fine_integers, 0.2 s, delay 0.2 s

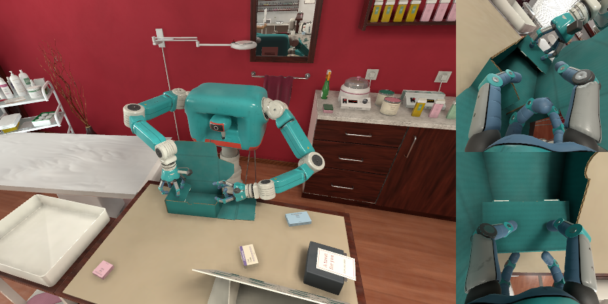R 504 -94 89, 5 1 -100, 81 -58 4, 58, tips 0 -40 123, 39 0 123, 0 31 114, -40 0 123. L 461 108 87, 17 -96 -20, 4 -20 98, 23, tips 0 54 123, 31 0 122, 0 17 79, -35 0 123. Base. Camera 1163 422 817, -78 -29 -56, -32 95 -4
50358,-9399,8873,27793,14228,787,5758,0,-3952,12284,3910,0,12267,0,3146,11448,-4000,0,12287,46061,10800,8680,17704,1556,1225,2338,0,5415,12309,3054,0,12197,0,1737,7923,-3453,0,12287,0,0,0

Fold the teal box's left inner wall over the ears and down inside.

50636,-9425,8799,27930,14293,626,7162,0,-3943,12285,3941,0,12270,0,4334,12454,-3965,0,12283,46476,10744,8424,17703,1559,1223,2348,0,5409,12306,2911,0,12174,0,1745,7897,-2891,0,12233,2,0,5
